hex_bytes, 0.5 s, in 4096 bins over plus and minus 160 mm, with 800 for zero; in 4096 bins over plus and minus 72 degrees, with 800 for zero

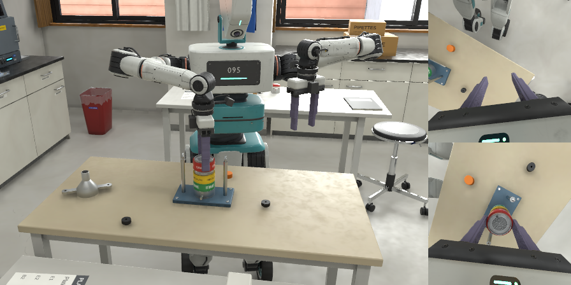R -33 563 1210, 0 100 0, 17 0 -99, 71. L 310 490 1365, 0 100 0, 87 0 49, 69. Base. Camera 693, 0 38 93, 100 0 0

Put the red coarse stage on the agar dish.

8008058A48008008007F4800800800800800800764800800800
